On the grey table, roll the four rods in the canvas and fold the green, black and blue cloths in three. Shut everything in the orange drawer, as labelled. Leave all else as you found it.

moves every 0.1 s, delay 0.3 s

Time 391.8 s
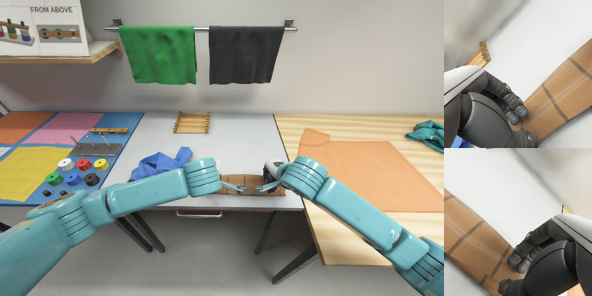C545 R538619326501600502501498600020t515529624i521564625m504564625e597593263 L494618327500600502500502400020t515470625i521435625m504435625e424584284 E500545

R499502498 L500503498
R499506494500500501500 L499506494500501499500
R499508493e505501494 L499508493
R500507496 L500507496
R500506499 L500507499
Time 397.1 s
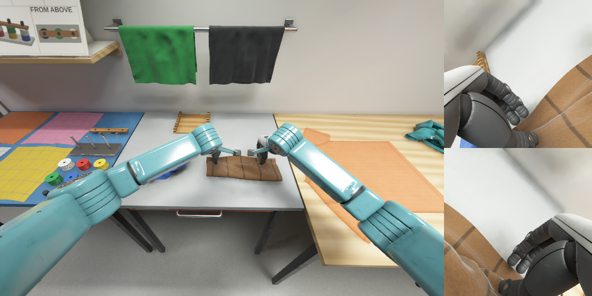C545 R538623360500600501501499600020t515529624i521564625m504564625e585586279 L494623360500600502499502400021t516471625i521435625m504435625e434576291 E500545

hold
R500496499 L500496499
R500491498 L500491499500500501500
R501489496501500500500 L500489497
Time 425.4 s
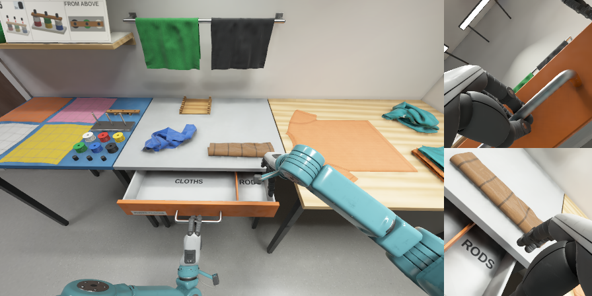C545 R538617332500600501501499600096t515490624i521603625m504604625e595591267 L478652313500523597500597477000t515455622i523449624m504454622e434610251 E500545

hold
hold
B498500500
Lt506475487 B496500500
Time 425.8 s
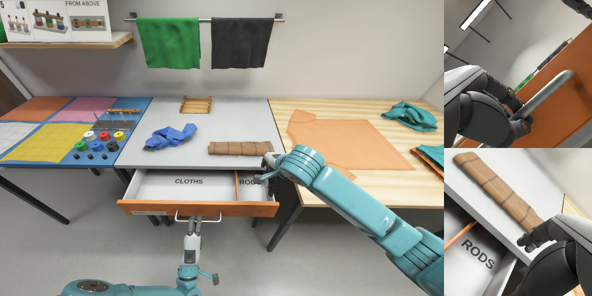C545 R538617332500600501501499600096t515490624i521603625m504604625e595591267 L478652313500523597500597477000t515455622i523450624m504454622e434610251 E500545

B495500500
B494500500
B492500500
B491500500
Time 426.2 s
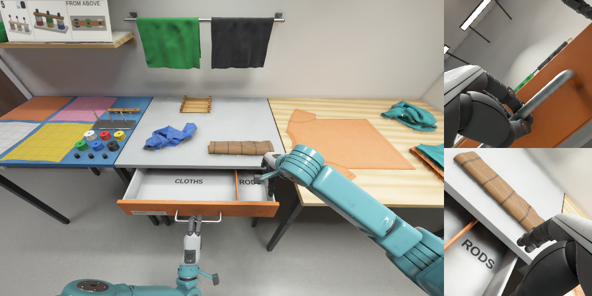C545 R538617332500600501501499600096t515490624i521603625m504604625e595591267 L478652313500523597500597477000t515455622i523450624m504454622e434610251 E500545

B491500500
B491500500
Li496517491 B490500500
B490500500
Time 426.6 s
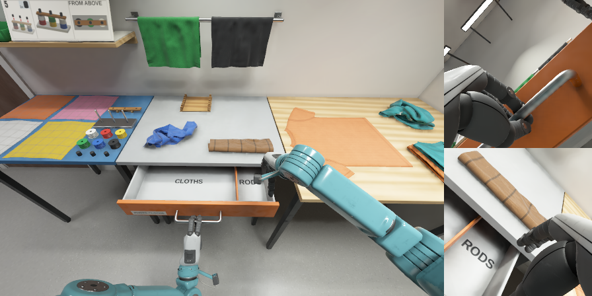C545 R538617332500600501501499600096t515490624i521603625m504604625e595591267 L478652313500523597500597477000t515455622i523450624m504454622e434610251 E500545

B490500500
B491500500
Li497518491 B492500500
B493500500
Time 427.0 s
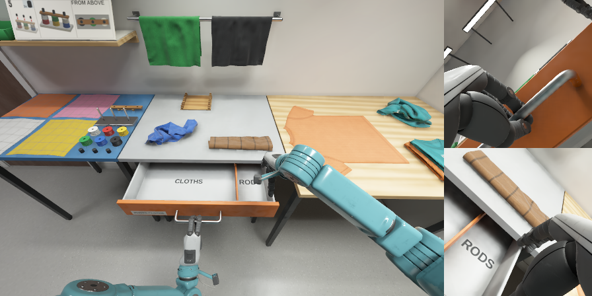C545 R538617332500600501501499600096t515490624i521603625m504604625e595591267 L478652313500523597500597477000t515455622i523449624m504454622e434610251 E500545

B494500500
Lt504474487 B495500500
hold
B499500500
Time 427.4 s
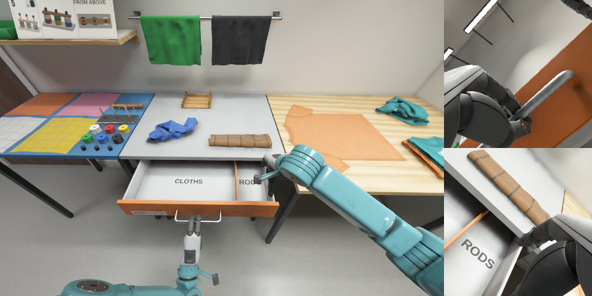C545 R538617332500600501501499600096t515490624i521603625m504604625e595591267 L478652312500523597500597477000t514455622i520449624m504454622e434610251 E500545

B499500500
B498500500
B497500500
B495500500
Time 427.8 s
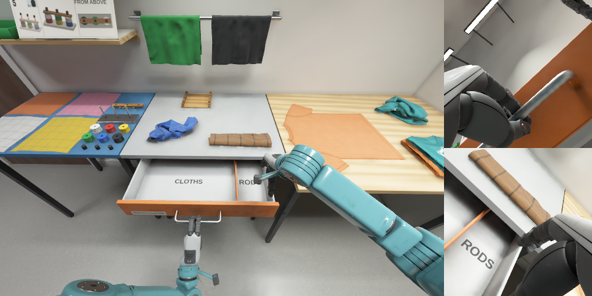C545 R538617332500600501501499600096t515490624i521603625m504604625e595591267 L478652312500523597500597477000t514456622i520449624m504454622e434610250 E500545

B494500500
B493500500
B492500500
B491500500
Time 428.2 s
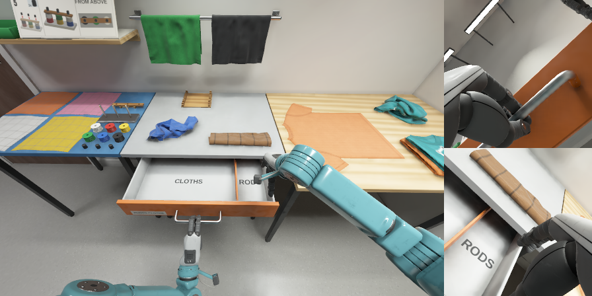C545 R538617332500600501501499600096t515490624i521603625m504604625e595591267 L478652312500523597500597477000t514456623i520449624m504454622e434610251 E500545

B490500500
B490500500
B490500500
B491500500
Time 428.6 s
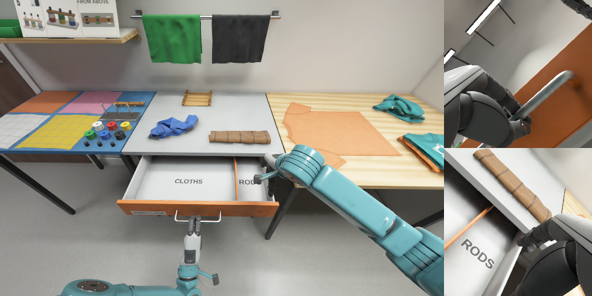C545 R538617332500600501501499600096t515490624i521603625m504604625e595591267 L478652312500523597500597477000t514456623i520449624m504454622e434610251 E500545

B491500500
B491500500
B492500500
B494500500
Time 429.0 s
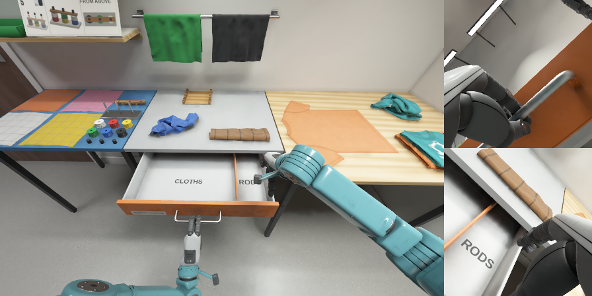C545 R538617332500600501501499600096t515490624i521603625m504604625e595591267 L478652313500523597500597477000t514456623i520449624m504454622e434610251 E500545

B495500500
B496500500
hold
B499500500
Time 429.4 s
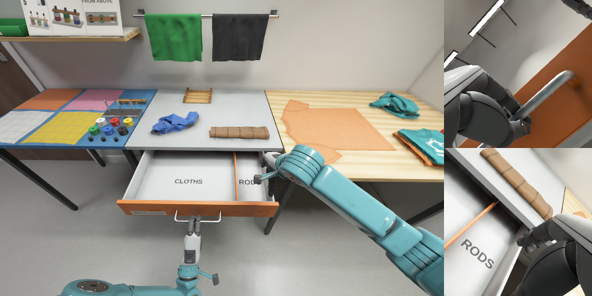C545 R538617332500600501501499600096t515490624i521603625m504604625e595591267 L478652312500523597500597477000t514456623i520449624m504454622e434610251 E500545

B499500500
B498500500
B496500500
B494500500
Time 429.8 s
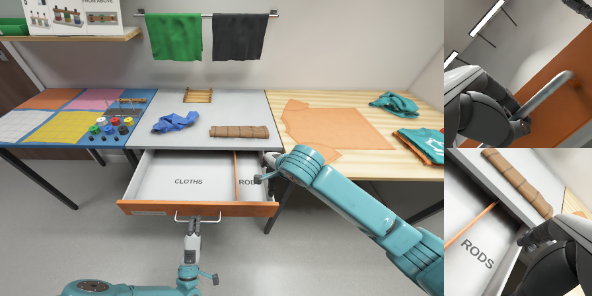C545 R538617332500600501501499600096t515490624i521603625m504604625e595591267 L478652312500523597500597477000t514456623i520449624m504454622e434610250 E500545

B493500500
B492500500
B491500500
B491500500
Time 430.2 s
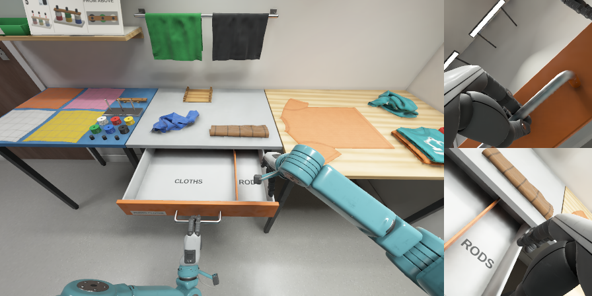C545 R538617332500600501501499600096t515490624i521603625m504604625e595591267 L478652313500523597500597477000t514456623i520449624m504454622e434610251 E500545

B491500500
B490500500
B490500500
B491500500
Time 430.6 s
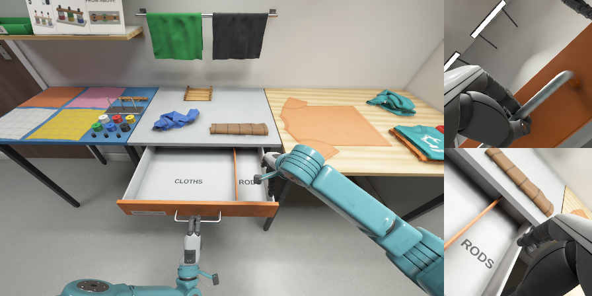C545 R538617332500600501501499600096t515490624i521603625m504604625e595591267 L478652313500523597500597477000t514456623i520449624m504454622e434610251 E500545

B491500500
B492500500
B493500500
B494500500
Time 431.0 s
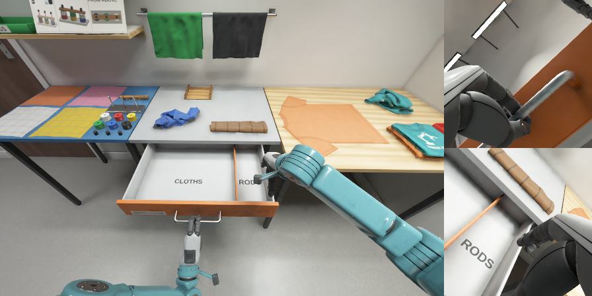C545 R538617332500600501501499600096t515490624i521603625m504604625e595591267 L478652312500523597500597477000t514456623i520449624m504454622e434610251 E500545

B495500500
hold
hold
B498500500
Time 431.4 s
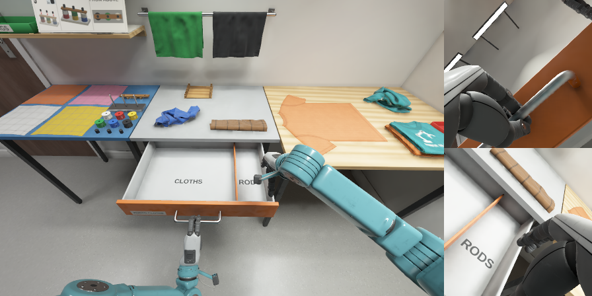C545 R538617332500600501501499600096t515490624i521603625m504604625e595591267 L478652312500523597500597477000t514456623i520449624m504454622e434610251 E500545

B496500500
B494500500
B493500500
B495500500
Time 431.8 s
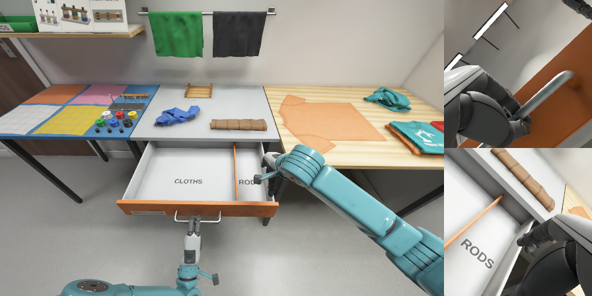C545 R538617332500600500501500600096t515490624i521603625m504604625e595591267 L478652312500523597500597477000t514456623i520449624m504454622e434610250 E500545

hold
hold
hold
hold
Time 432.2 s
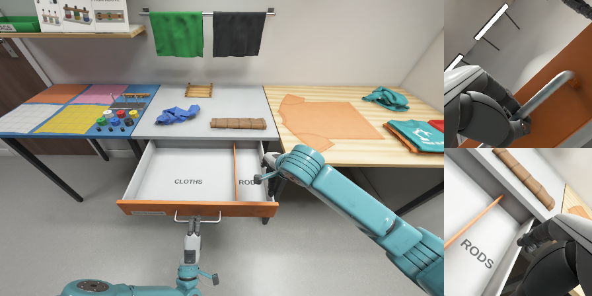C545 R538617332500600501501499600096t515490624i521603625m504604625e595591267 L478652313500523597500597477000t514456623i520449624m504454622e434610251 E500545

L500500500t505476488i500516492
Lt502489496i500508497m501502499
Lt500501500i501500500m500499500
Lt500501500i501499500
Lt499501500i500499500m499498500
Lt499502500i499498500m500497500
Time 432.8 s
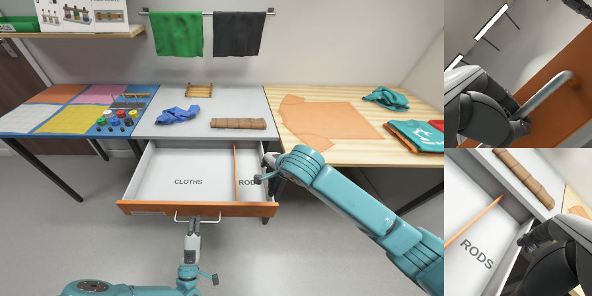C545 R538617332500600501501499600096t515490624i521603625m504604625e595591267 L478652312500523597500597477000t514456623i520448625m504454622e434610250 E500545

Lt500509501i500492500m499487502
Lt500516501i500486500m500482503
Lt500518501i501484500m500481502
Li501489501m501487501
hold
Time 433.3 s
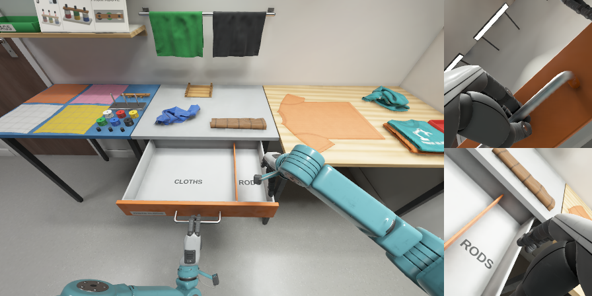C545 R538617332500600501501499600096t515490624i521603625m504604625e595591267 L478652312501523597500597477000t514459623i520444625m504449623e434610251 E500545

Lt501503500
Lm500499500
hold
hold
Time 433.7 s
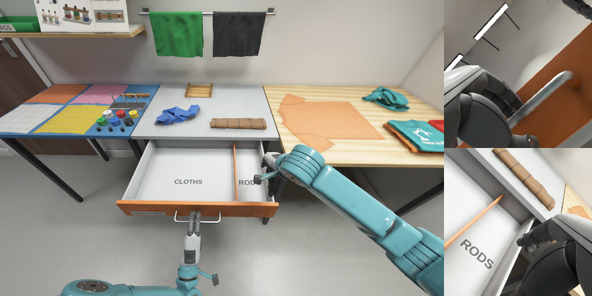C545 R538617332500600501501499600096t515490624i521603625m504604625e595591267 L478652312500523597500597477032t514476624i521429626m504430625e434610250 E500545

hold
hold
hold
L500500499
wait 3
R497499505 L500498494499500500500
